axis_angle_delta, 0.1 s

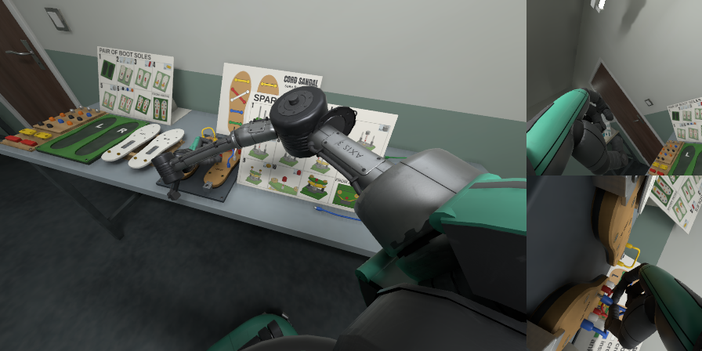R 623 -184 63, 6 -92 -38, 99 10 -8, 0, tips 18 37 106, 20 53 108, 7 45 63, -10 43 56, -22 42 51. L 476 232 586, 76 0 -66, -66 0 -76, 15, tips 17 -25 107, 17 -68 108, 7 -43 75, -10 -40 66, -21 -39 60. Base. Head -30 38. Camera 125 -43 457, 60 -40 -70, -50 -86 6

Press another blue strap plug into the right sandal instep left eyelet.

right position: -0.1 0.1 -0.3; rotation: 0.46 -0.48 0.75 0.1; thumb: 0.1 0.8 -0.4; index: 0.1 -0.8 -0.5; middle: 0.0 -0.1 0.1; ring: 0.0 0.0 0.0; little: 0.0 0.0 0.0
left position: 0.0 0.0 0.0; gripper: 1.5; thumb: 0.0 0.0 0.0; index: 0.0 0.0 0.0; middle: 0.0 0.0 0.0; ring: 0.0 0.0 -0.1; little: 0.0 0.0 0.0
base: 0.0 0.0 0.0
